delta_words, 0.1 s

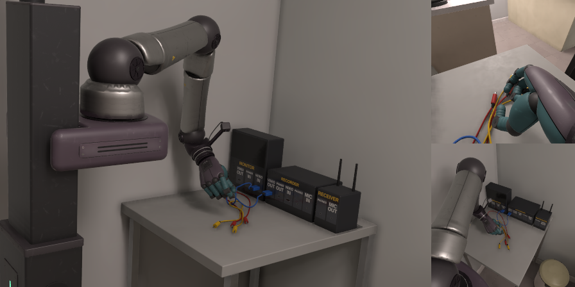R 90 492 1514, 65 75 -6, -8 -2 -100, 14, tips 17 27 106, 17 68 108, 6 44 75, -10 41 66, -21 39 60. Base. Camera 556, 2 22 98, 100 -7 0

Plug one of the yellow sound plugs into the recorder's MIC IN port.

R left 8 near 26 cw 12t500500500i500500500m500500500l500500500
